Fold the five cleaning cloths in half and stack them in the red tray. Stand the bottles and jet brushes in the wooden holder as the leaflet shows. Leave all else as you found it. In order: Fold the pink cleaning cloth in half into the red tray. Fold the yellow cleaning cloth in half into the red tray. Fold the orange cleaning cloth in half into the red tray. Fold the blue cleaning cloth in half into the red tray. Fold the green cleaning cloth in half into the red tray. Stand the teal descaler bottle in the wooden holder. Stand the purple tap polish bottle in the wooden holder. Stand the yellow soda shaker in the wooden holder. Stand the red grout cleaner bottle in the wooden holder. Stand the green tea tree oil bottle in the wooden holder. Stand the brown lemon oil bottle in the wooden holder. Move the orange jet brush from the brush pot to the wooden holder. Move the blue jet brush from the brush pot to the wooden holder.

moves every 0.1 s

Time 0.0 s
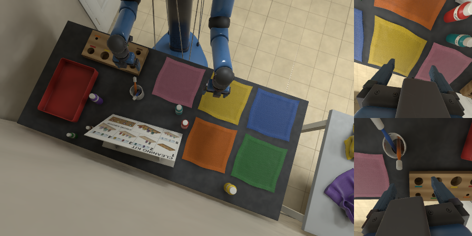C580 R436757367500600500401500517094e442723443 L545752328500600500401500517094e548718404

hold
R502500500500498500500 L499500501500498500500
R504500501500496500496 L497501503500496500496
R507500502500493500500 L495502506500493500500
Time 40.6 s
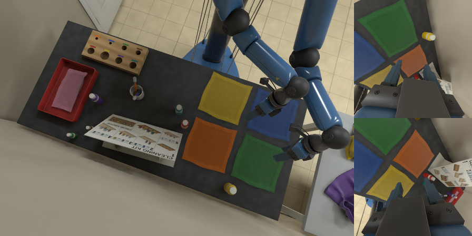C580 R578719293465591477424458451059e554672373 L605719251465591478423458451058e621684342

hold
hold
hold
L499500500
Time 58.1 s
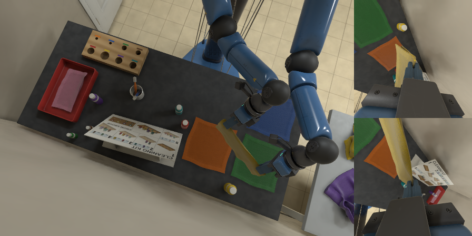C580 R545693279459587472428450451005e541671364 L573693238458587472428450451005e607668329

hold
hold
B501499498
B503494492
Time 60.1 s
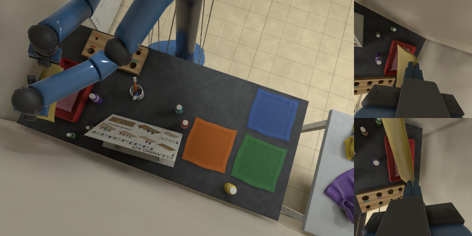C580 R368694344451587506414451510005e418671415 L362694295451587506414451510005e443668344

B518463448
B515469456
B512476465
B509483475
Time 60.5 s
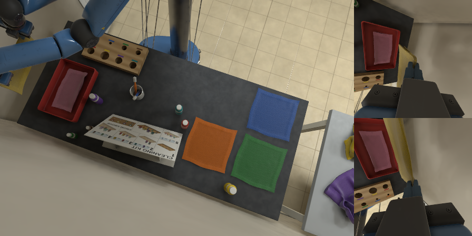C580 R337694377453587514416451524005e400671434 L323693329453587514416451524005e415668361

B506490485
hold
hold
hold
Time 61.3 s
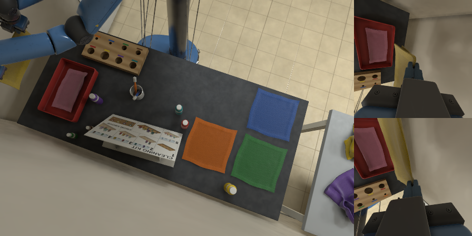C580 R334693381453587516417450526005e398671437 L318693334453587516417450526005e411668364

hold
hold
hold
hold
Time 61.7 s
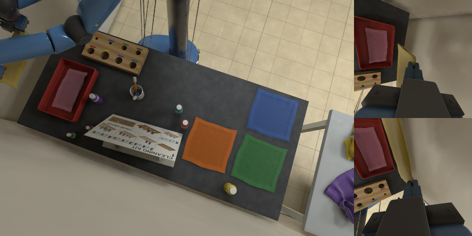C580 R333693381453587516417450526005e398671437 L318693334453587516417450526005e411668364

hold
hold
hold
hold
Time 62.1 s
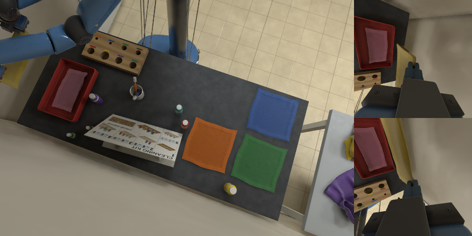C580 R333693381453587516417450526005e398671437 L318693334453587516417450526005e411668364

hold
hold
hold
hold
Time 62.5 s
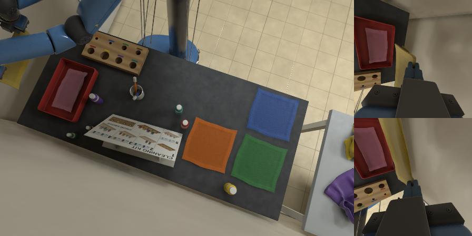C580 R333693381453587516417450526005e398671437 L318693334453587516417450526005e411668364

hold
hold
hold
hold
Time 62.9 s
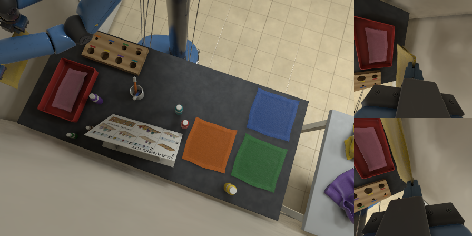C580 R333693381453587516417450526005e398671437 L318693334453587516417450526005e411668364

hold
hold
hold
hold
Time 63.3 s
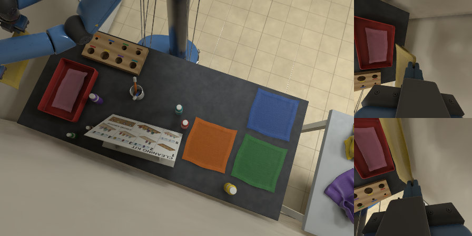C580 R333693381453587516417450526005e398671437 L318693334453587516417450526005e411668364

hold
hold
hold
R501502500 L501502500
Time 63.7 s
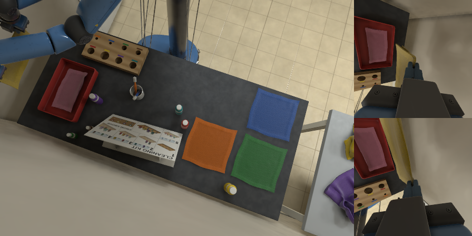C580 R333693381453587516417450526005e398671437 L318693334453587516417450526005e411668364

R501507500e500507500 L501507500e500507500
R500512500e500514500 L500512500e500514500
R500517500e500519499 L500517500e499518500
R500520500e500520500 L499520500e500520500
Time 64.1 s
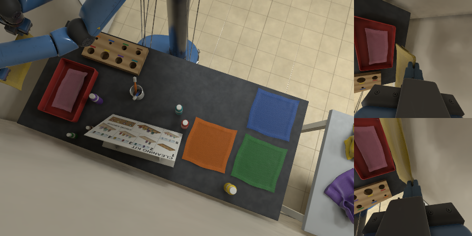C580 R334698381453587516417450526005e398676437 L318698334453587516417450526005e411674364

R500525500e501522501 L500525500e501522501
R500524500e500521501 L500524500e501522500
R500521501e500521501 L501522500e500521500
R501519501e500520500 L501519500e500520500
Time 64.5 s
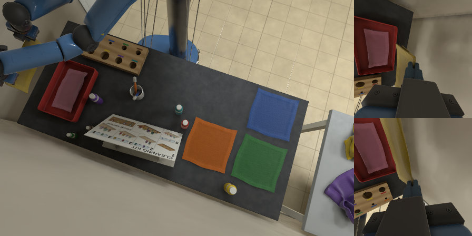C580 R333710381453587516417450526005e398686438 L318710334453587516417450526005e411683364

R501518500e500519500 L500518500e500519500
R500519500e500519500 L500518500e500519500
R500518500e500519500 L500518501e500519500
R500518501e500519500 L500518501e500519500
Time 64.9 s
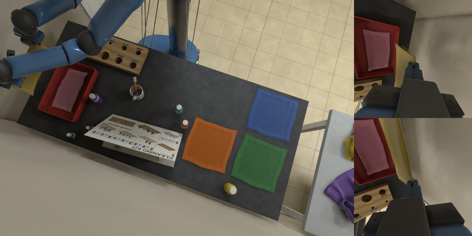C580 R333718381453587516417450526005e398695438 L318718334453587516417450526005e411692364

R500518500e500519500 L500518500e500519500
R501518500e500520500 L500518500e500520500
R501519500e500520500 L501519500e500520500
R500520500e500520500 L501520500e500520500
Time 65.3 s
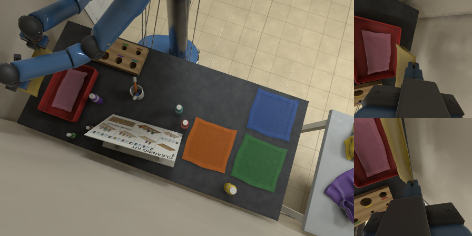C580 R334727381453587516417450526005e398703438 L318727334453587516417450526005e411701364

R500520501e500520500 L500520500e500520500
R500519501e500520500 L500519500e500520500
R500519500e500520500 L500518501e500520500
R500519500e500520500 L500519501e500520500
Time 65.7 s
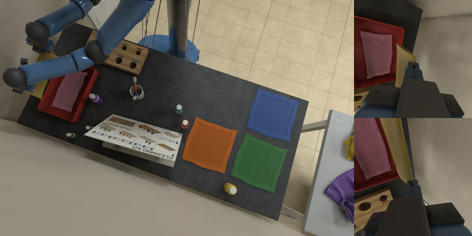C580 R333735381453587516417450526005e398713438 L318735334453587516417450526005e411710364

R501519500e500520500 L500519500e500520500
R501520500e500521500 L500520500e500520500
R500519500e500520500 L501519500e500520500
R500515501e499518499 L501515500e499519499
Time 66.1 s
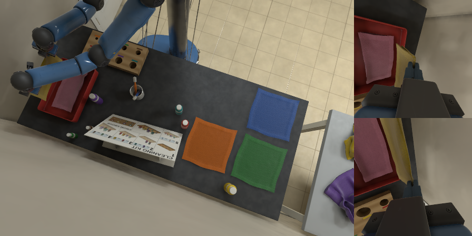C580 R333745381453587516417450526005e398722437 L318745334453587516417450526005e411719364

R500509501e499514499 L500509500e499514499
L500503500
hold
L501500501
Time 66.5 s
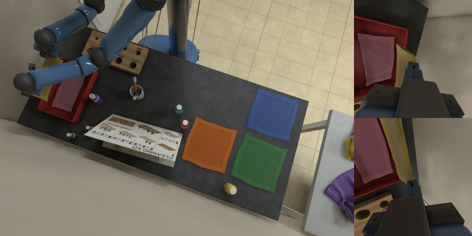C580 R333747381453587516417450526005e398725437 L318747334453587516417450526005e411722363

hold
hold
R500501500
hold
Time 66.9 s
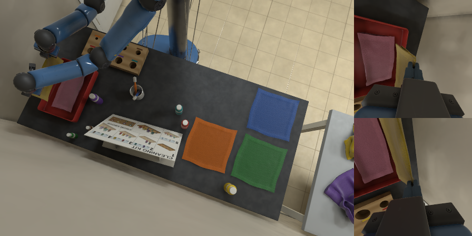C580 R333747381453587516417450526005e398725437 L318747334453587516417450526005e411722364

hold
R499502498500501500500 L497502498500501500500
R496504495 L494504496
R494508493500502500500 L491508494500502500500
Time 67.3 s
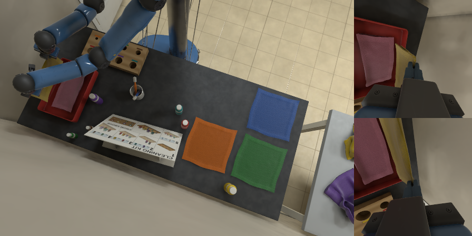C580 R333748380453587516417450526005e397724436 L317748333453587516418450527005e410721363

R494513492499503500500 L490513493
R497519494 L495519494499502501500
R502523497 L501523496
R509524497 L508524497499500500500
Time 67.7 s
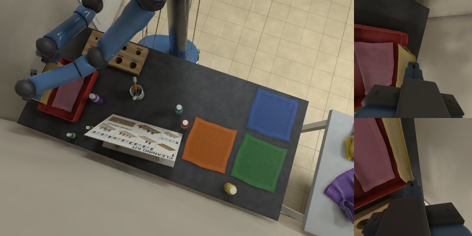C580 R331757377453587517418451529005e397723436 L314757331453587517419450529005e409719362

R514523495499501499500 L514522495499500499500
R517521494 L518521494
R519520494500500499500 L519520494500500498500
R519521494500500498500 L519521494
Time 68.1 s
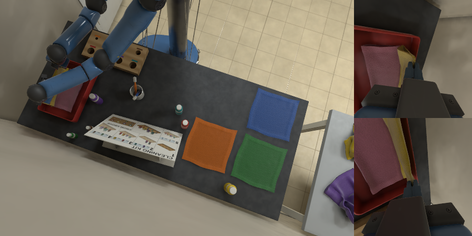C580 R338767375455588517418452529005e401725436 L321766328455588517418452529005e414725362

R519520494499500498500 L519521494499500498500
R519520494 L519520494
R520519494499500499500 L519519494499501498500
R520519494499500498500 L520518493
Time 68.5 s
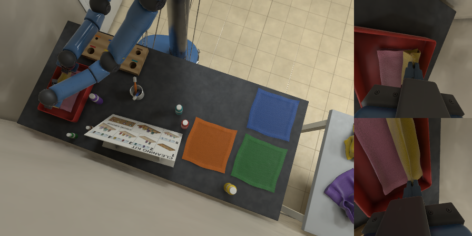C580 R347776372456589516417454530005e404727436 L330776325457589516416454530005e420731362

R521518493499500498500 L521518493499500498500
R521517493499501498500 L521518493
R521516493 L520516493499500498500
R518514494499500498500 L518514494
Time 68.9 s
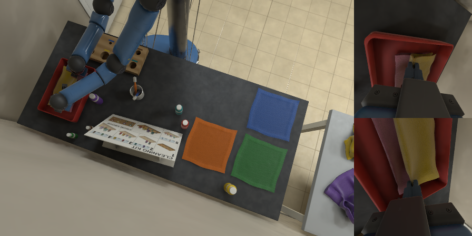C580 R356784368459590515416456531005e408728434 L339784322459590515415456531005e426736363

R515512495 L515512495
R512509497 L512509496500500499500
R509506497500500499500 L509506498
L505503499
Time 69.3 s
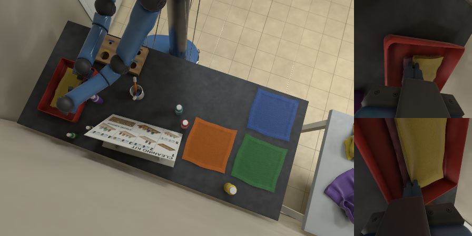C580 R361788367460590515415457531005e410727433 L344788320460590515415457530005e429739363

hold
hold
hold
R501500500
R501500500500500500510 L500500500500500500510
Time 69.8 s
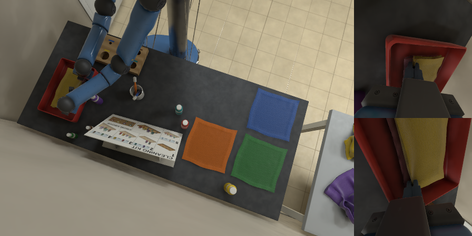C580 R362788366460591515415458531005e410727433 L345788320460590515415457531005e429739363

R501500500500500500509 L500499500500500500508
hold
hold
hold
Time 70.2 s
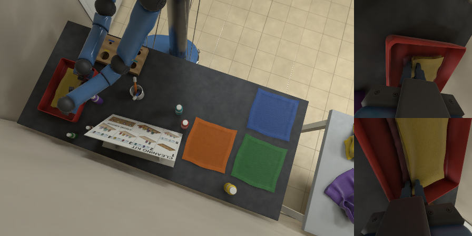C580 R362788366460591515415458531014e411727433 L345788320460590515415457530013e429739363

hold
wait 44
R500499500500500500511 L501499500500500500512
R500498500 L501498500
R501497500500500500520 L501498500500500500521
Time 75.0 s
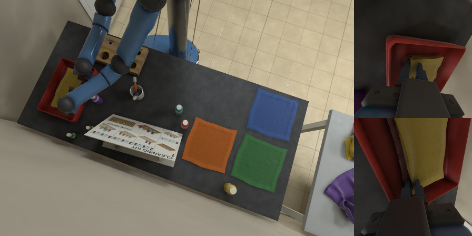C580 R362788366460591515415458531014e410727433 L345787320460590515415457531028e429739363

R501497500 L501497500
R502496500500500500524 L502495500500500500504
R503494499 L503494499
R504491499500500500504 L503492499500500500504
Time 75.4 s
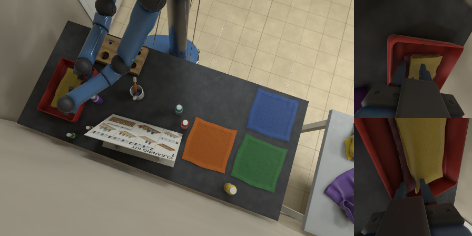C580 R363785366460591515415458531041e411727433 L346785319460590515415457531042e430739363

R503488499 L503489499
R502486501500500500504 L503486501500500499503
R500485503500499500500 L501484503499499499500
R495483509499497500503 L499483508499497499504
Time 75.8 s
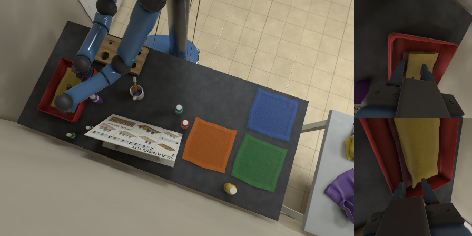C580 R363779367460591514414458530048e412729434 L347779320461591513414458530049e430740363

R489481518499495500500 L498481515500495499500
R485481526500493499503 L497481522500493499500
R481483531500491498500 L496483528500492499500
R479486535500490498503 L495486531500491498505
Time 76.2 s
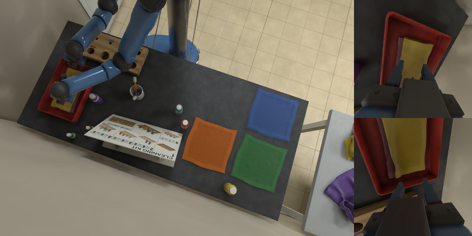C580 R356771379461592508410460519054e410738443 L345771330461592509411460520053e430743368

R478488536500490499500 L495487532499490498500
R477490536500490499500 L495489533499489498500
R477491536500490498500 L495491534500489498500
R476492536501490498503 L495493535500490498503
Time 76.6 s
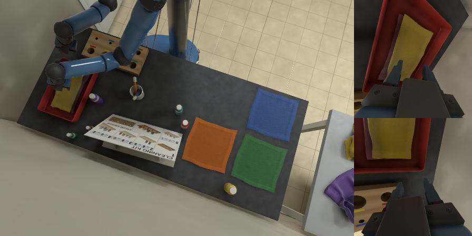C580 R346767395462593501407462505057e406745455 L343767345463593501407463505057e429746377

R476493536501490498500 L495493535500490498500
R478494534500490498500 L495494534501490498500
R480495530500491499500 L496495532501491498500
R483495525501493499500 L496496526500493499500
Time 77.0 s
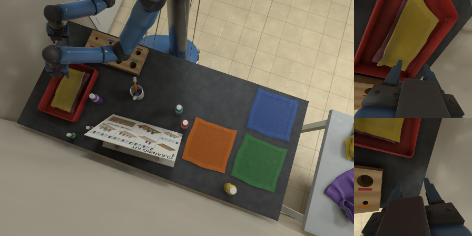C580 R337764410465594496407465491057e403749464 L341764360466594496407466491057e428747385

R487497519501495499500 L497497519500495499500
R492498511500496499500 L499498512500496499500
hold
R500500501
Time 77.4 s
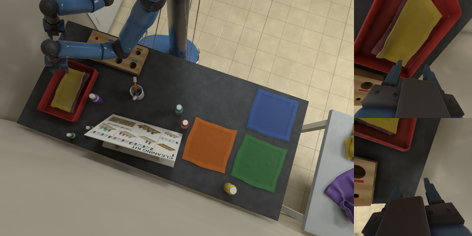C580 R334763414467594494407466486057e401749467 L341764365467594494407466487057e427747388

R501500500
hold
R500497500 L500497500
R500491500e500492500 L500491500e500492500
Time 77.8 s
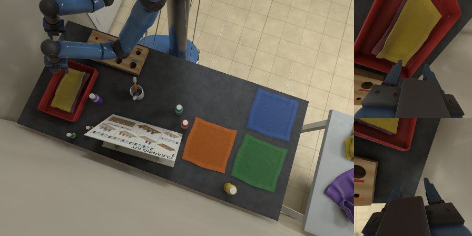C580 R334763414467594495407466486057e401749467 L341763364467594495407466487057e427747388

R500483500e501483500 L500483500e500483500
R501477500e500478499 L500477500e500478500
R501474500e499478498 L501474501e499478499
R500476500e499479499 L501476501e499479500
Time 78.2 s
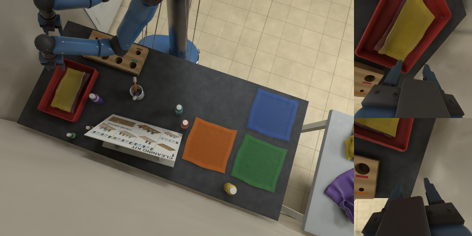C580 R334754414466594495407466487057e400741466 L341754364467594495407466487057e427738388

R500480500e500480500 L500480500e500480500
R500481500e501481500 L500481500e501480500
R500484500e502481501 L500484500e502481500
R500491500e502487502 L500492500e503487501
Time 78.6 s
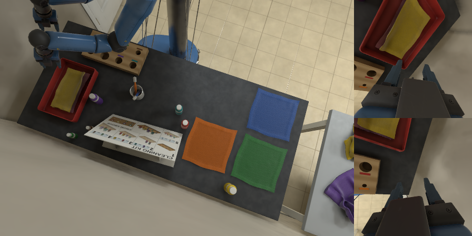C580 R334745414466594495407466487057e401732467 L341745364467594495407466487057e427730388

hold
hold
hold
hold
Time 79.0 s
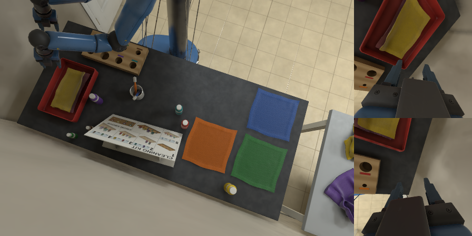C580 R334745414466594495407466487057e401730467 L341745364467594495407466487057e427728388

hold
B498503504
B494509513
B488516525
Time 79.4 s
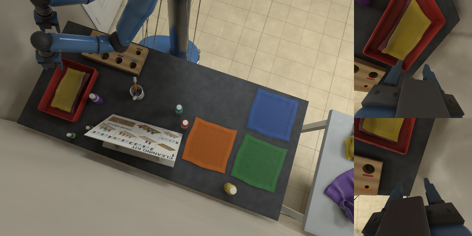C580 R336745411467594494407466485057e402730465 L343745362467594494407467486057e430728386

B482523536
L505498497 B476529545
B473534552
B471536557
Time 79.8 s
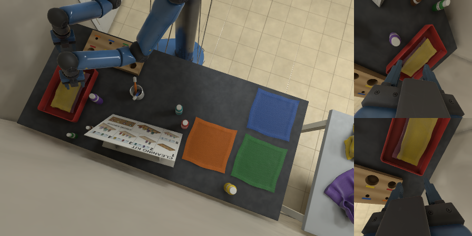C580 R358745385468594490410466473057e416730448 L372745337468594490410467473057e454728374

B469537559
B469536559
B471535556
B474532552
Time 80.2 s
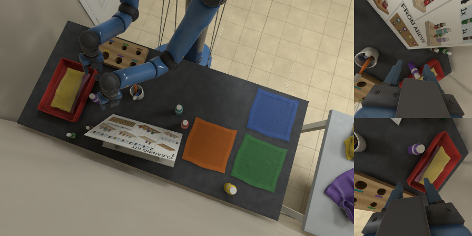C580 R393745357470594484416466457057e439730429 L416745312470594484416466457057e490728363

B478527545
B483522535
B489515524
B494508513
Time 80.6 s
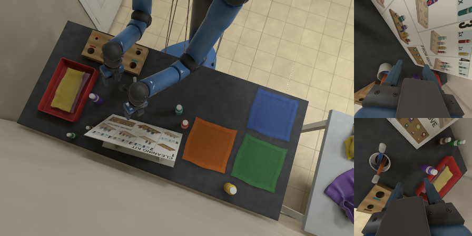C580 R419744342472594481422466447057e454730419 L446744300472594481422466448057e512728359

B498504507
B499509511
B498519523
B496530535
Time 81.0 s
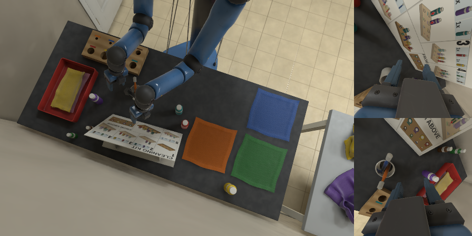C580 R426745334474594479425466443057e459730414 L456745295474594479424467444057e519728357

B494539546
B493546554
B492550558
B492550560
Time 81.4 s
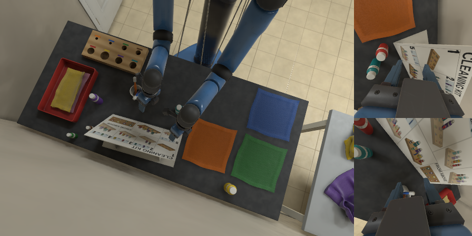C580 R467745308477594475436466431057e482730394 L503745274477594475435467431057e551728347

B492549560
B492546558
B492542552
B494536545
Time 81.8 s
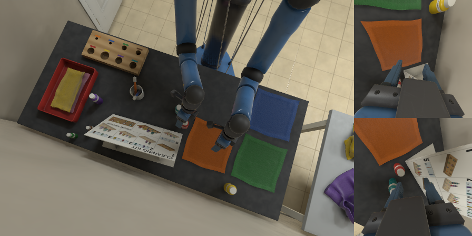C580 R509745290481594472448466421057e510730377 L550745263482594472448466421057e586728343

B496529535
B498519524
B499508511
hold
